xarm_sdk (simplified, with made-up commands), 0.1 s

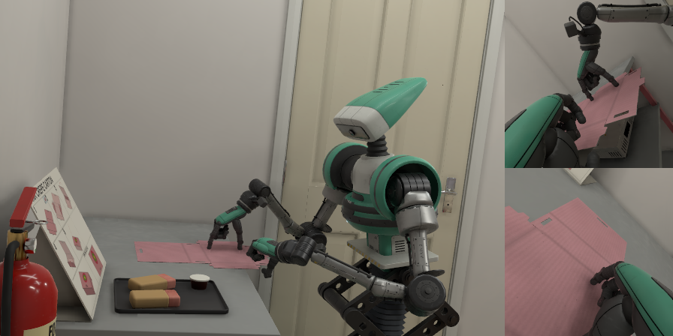R 491 -153 14, 0 -1 -100, 100 7 0, 61, tips 14 -5 124, 15 98 125, 6 43 74, -10 40 66, -21 39 60. L 427 46 11, 26 -52 -81, -36 73 -58, 28, tips 16 -17 107, 16 -77 107, 6 -44 75, -10 -40 66, -21 -39 60. Base. Camera 870 1698 498, -23 -97 -11, -97 22 10
right.set_servo_cartesian([491.2, -152.7, 13.8, 179.9, 0.5, 93.9])
right.set_gripper_position(542)
right.move_thumb(14.4, -5.4, 124.0)
right.move_index(14.7, 98.3, 125.2)
right.move_middle(6.1, 43.4, 74.0)
right.move_ring(-10.3, 39.8, 66.2)
right.move_little(-21.5, 38.9, 59.5)
left.set_servo_cartesian([427.0, 45.7, 11.3, -144.5, 0.2, -153.6])
left.set_gripper_position(246)
left.move_thumb(15.8, -17.3, 106.6)
left.move_index(16.2, -76.6, 107.4)
left.move_middle(6.1, -43.5, 74.6)
left.move_ring(-9.7, -39.8, 65.8)
left.move_little(-21.2, -39.1, 59.9)
base.move(0.0, 0.0, 0.0)

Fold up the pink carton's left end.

right.set_servo_cartesian([490.9, -152.4, 10.7, 180.2, 0.5, 93.8])
right.set_gripper_position(527)
right.move_thumb(16.4, -3.4, 125.0)
right.move_index(15.7, 98.3, 126.1)
right.move_middle(6.1, 43.5, 73.3)
right.move_ring(-10.4, 39.9, 66.4)
right.move_little(-21.2, 38.9, 59.5)
left.set_servo_cartesian([431.8, 36.7, -3.0, -144.5, 0.3, -153.6])
left.set_gripper_position(247)
left.move_thumb(15.7, -17.1, 106.6)
left.move_index(16.2, -76.7, 107.5)
left.move_middle(6.1, -43.5, 74.7)
left.move_ring(-9.7, -39.9, 65.7)
left.move_little(-21.0, -39.1, 60.1)
